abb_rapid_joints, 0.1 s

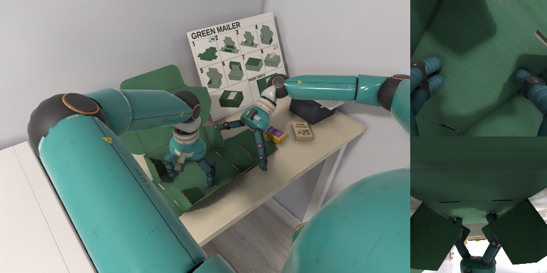R joints 70 72 -51 90 -52 62 11, 514 -177 24, -6 77 -64, -100 -8 0, 126, tips 0 -102 126, 12 102 129, -12 103 129. L joints 127 34 -106 86 -73 60 109, 517 -22 19, 3 -7 -100, 81 59 -2, 84, tips 0 51 145, 12 -50 146, -12 -49 147. Torso joints 385. Base. Camera 62 297 617, 60 -49 -64, -62 -78 2
T_ROB_R: MoveAbsJ [69.7,71.6,-51.0,89.9,-51.5,62.4,11.5], vmax, fine, tool0;
T_ROB_R: g_MoveTo 126.1;
T_ROB_R: Set_thumb [0.0,-102.1,125.5];
T_ROB_R: Set_index [11.5,102.1,128.9];
T_ROB_R: Set_middle [-11.5,102.7,128.7];
T_ROB_L: MoveAbsJ [127.3,34.3,-106.0,86.5,-72.9,59.6,108.9], vmax, fine, tool0;
T_ROB_L: g_MoveTo 83.8;
T_ROB_L: Set_thumb [0.0,51.3,145.4];
T_ROB_L: Set_index [11.5,-49.8,146.4];
T_ROB_L: Set_middle [-11.5,-49.4,146.5];
Set_torso [385.5];
Set_base [0.0,0.0,0.0];

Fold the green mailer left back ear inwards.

T_ROB_R: MoveAbsJ [71.0,71.1,-52.8,90.1,-51.5,61.1,11.8], vmax, fine, tool0;
T_ROB_R: Set_thumb [0.0,-102.3,125.3];
T_ROB_R: Set_index [11.5,102.2,128.8];
T_ROB_R: Set_middle [-11.5,102.6,128.7];
T_ROB_L: MoveAbsJ [125.7,34.6,-105.4,85.1,-71.7,59.5,106.1], vmax, fine, tool0;
T_ROB_L: g_MoveTo 87.1;
T_ROB_L: Set_thumb [0.0,55.0,145.9];
T_ROB_L: Set_index [11.5,-50.3,146.1];
T_ROB_L: Set_middle [-11.5,-49.8,146.5];
Set_torso [384.0];
Set_base [-0.1,-0.1,0.0];
